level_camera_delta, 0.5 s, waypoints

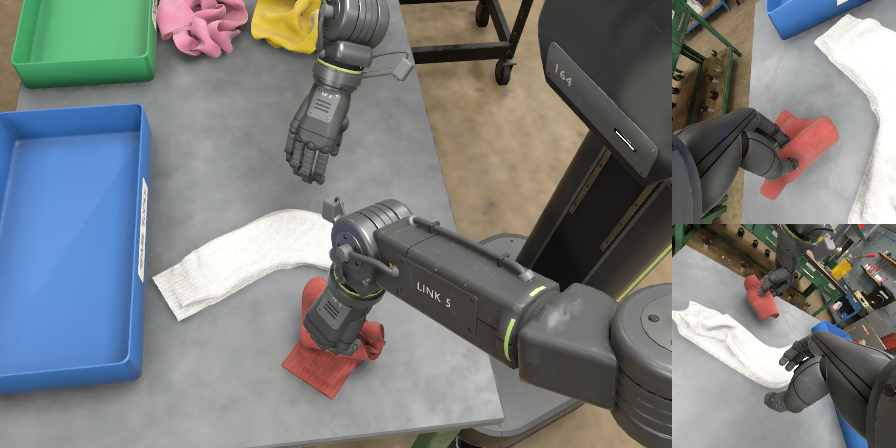R 7 705 536, 0 100 0, -43 0 -90, 40, tips 13 13 104, 17 66 105, 4 66 106, -10 66 102, -23 68 92. L 30 745 316, 28 93 25, 70 -38 60, 10, tips 13 -26 105, 18 -49 106, 3 -48 104, -11 -44 103, -23 -43 92. Base. Camera 1626, 3 85 53, 100 -3 0

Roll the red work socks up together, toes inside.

R500500500500500500501t500499500l500500500 L476510476524490473490t501487496i498510497m500502499r500503499l500500500
